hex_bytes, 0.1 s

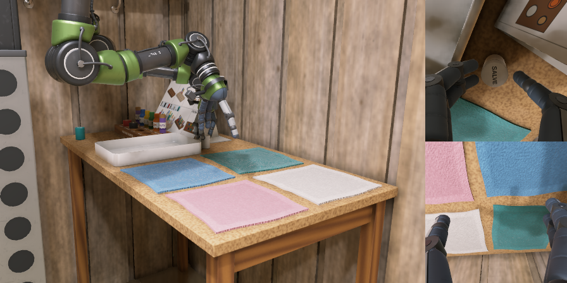R 20 219 1119, 14 98 10, -58 0 82, 126, tips 0 -75 146, 12 74 147, -12 74 147. L -24 312 1490, -8 100 5, 54 0 84, 47, tips 0 32 145, 12 -32 147, -12 -31 147. Base. Camera 1167, 0 22 97, 100 -1 0

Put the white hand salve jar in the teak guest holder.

8008008008008008000008008008008008008008008008007FF7FC80D8008008009ED800800800800800800800800800800800800
